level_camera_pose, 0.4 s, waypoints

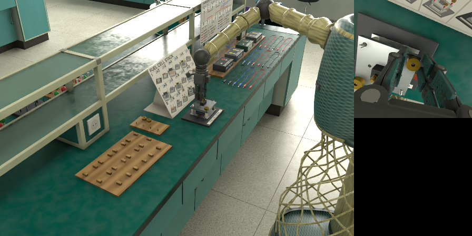R 127 1014 1836, 0 100 -1, 44 0 90, 29. Base. Camera 1934, 0 53 85, 100 0 0
R532753709500600499544500590029 B500500500

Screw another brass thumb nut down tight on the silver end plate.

R532753709500600500544500590017
